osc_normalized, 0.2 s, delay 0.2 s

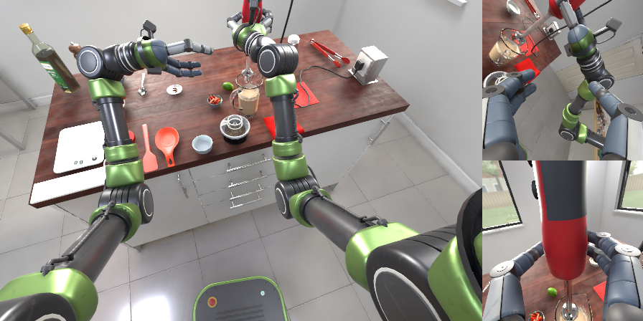R 810 -144 390, 98 -20 -1, -20 -98 -2, 50, tips 0 -30 144, 12 37 147, -12 36 147. L 645 13 368, 21 -93 -31, -50 -38 78, 80, tips 0 49 146, 12 -48 147, -12 -48 147. Base. Head -9 56. Camera 108 -11 696, 55 -8 -83, -15 -99 0

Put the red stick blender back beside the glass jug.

[0.000, -0.007, -0.154, -0.011, -0.007, 0.000, 0.44, 0.000, 0.000, 0.000, 0.000, 0.000, 0.000, 0.000, 0.000, 0.000, 0.000, 0.000, 0.000, 0.000, 0.000, 0.000, -0.27, 0.000, 0.000, 0.000, 0.000, 0.000, 0.000, 0.000, 0.000, 0.000, 0.000, 0.000, 0.000, 0.000, 0.000]
